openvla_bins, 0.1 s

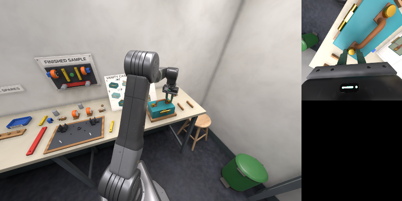R 146 -4 806, 0 79 61, -90 -27 35, 28. Base. Camera 613, 0 -79 -61

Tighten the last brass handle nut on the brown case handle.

128 128 128 128 144 140 32 128 128 128
